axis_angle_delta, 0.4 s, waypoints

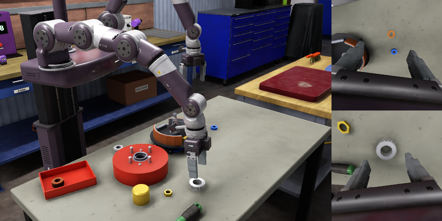R 616 -203 77, 9 0 -100, 3 100 1, 76. L 432 275 220, 0 0 -100, 67 75 0, 94. Base. Camera 869 -1058 668, -36 84 -40, 92 39 -1

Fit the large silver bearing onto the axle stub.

right position: 0.0 -0.1 -6.1; rotation: -0.03 0.65 0.76 0.5
left position: 0.0 0.0 0.0
base: 0.0 0.0 0.0
